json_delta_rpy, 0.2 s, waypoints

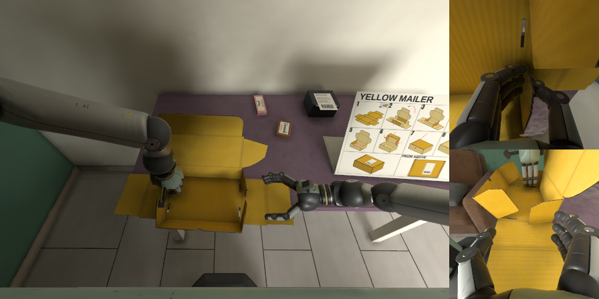R 401 -142 61, 10 94 -33, 98 -5 17, 100, tips 0 -60 145, 23 58 146, 0 57 147, -23 58 147. L 459 188 26, 19 12 -97, 4 99 13, 0, tips 0 10 144, 23 -4 144, 0 -5 145, -23 -7 146. Base. Head 0 52. Camera 126 -2 660, 61 0 -79, 0 -100 0

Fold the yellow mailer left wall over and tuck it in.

{"right": {"position": {"x": 7.1, "y": 4.7, "z": -21.0}, "rotation": {"roll": -0.2, "pitch": -0.2, "yaw": -0.2}, "thumb": {"thumb_x": 0.0, "thumb_y": 0.3, "thumb_z": -0.1}, "index": {"index_x": 0.0, "index_y": -0.6, "index_z": 0.6}, "middle": {"middle_x": 0.0, "middle_y": 0.0, "middle_z": -0.1}, "ring": {"ring_x": 0.0, "ring_y": -0.3, "ring_z": -0.2}}, "left": {"position": {"x": -0.1, "y": 0.8, "z": -8.2}, "rotation": {"roll": -0.1, "pitch": 0.4, "yaw": 0.3}, "thumb": {"thumb_x": 0.0, "thumb_y": -19.1, "thumb_z": -9.8}, "index": {"index_x": 0.0, "index_y": 6.3, "index_z": -2.4}, "middle": {"middle_x": 0.0, "middle_y": 8.6, "middle_z": -3.4}, "ring": {"ring_x": 0.0, "ring_y": 10.3, "ring_z": -4.0}}, "base": {"forward": 0.0, "left": -0.2, "turn_left": 0.0}}
